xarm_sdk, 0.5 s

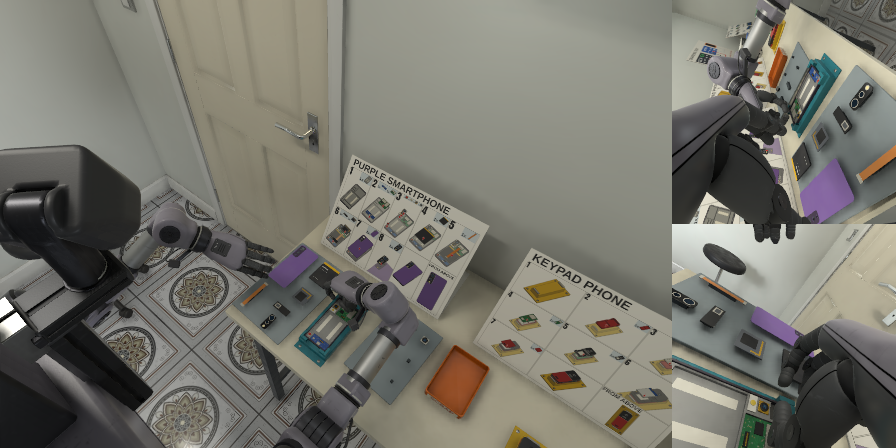R 571 -29 49, 0 21 -98, 18 96 21, 5, tips 15 32 109, 22 61 110, 5 44 74, -11 40 66, -27 38 59. L 469 189 143, 57 -1 -82, -10 99 -8, 96, tips 15 12 123, 26 -105 124, 5 -106 125, -16 -106 122, -40 -102 103. Base. Camera 142 -369 1021, 50 41 -76, 64 -77 1
right.set_servo_cartesian([570.5, -28.6, 49.4, 167.8, -2.1, 169.9])
right.set_gripper_position(46)
right.move_thumb(15.2, 32.0, 108.7)
right.move_index(22.1, 60.7, 109.9)
right.move_middle(5.0, 43.7, 74.0)
right.move_ring(-11.3, 40.2, 65.7)
right.move_little(-27.1, 37.7, 59.4)
left.set_servo_cartesian([469.5, 188.8, 142.9, -174.2, 34.4, -171.2])
left.set_gripper_position(850)
left.move_thumb(15.1, 12.0, 123.1)
left.move_index(25.9, -105.5, 124.4)
left.move_middle(5.0, -106.2, 125.3)
left.move_ring(-16.1, -106.4, 121.7)
left.move_little(-39.7, -102.1, 103.2)
base.move(0.0, 0.0, 0.0)

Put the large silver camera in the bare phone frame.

right.set_servo_cartesian([577.4, -52.1, 59.0, 168.9, -2.4, 169.4])
right.set_gripper_position(84)
right.move_thumb(15.3, 28.2, 108.2)
right.move_index(22.1, 64.7, 109.9)
right.move_middle(5.0, 43.7, 73.9)
right.move_ring(-11.4, 40.2, 65.8)
right.move_little(-27.1, 37.7, 59.5)
left.set_servo_cartesian([469.0, 189.4, 142.6, -174.3, 34.4, -171.3])
left.move_thumb(15.0, 11.9, 123.1)
left.move_index(25.9, -105.4, 124.4)
base.move(0.0, -0.1, 0.0)
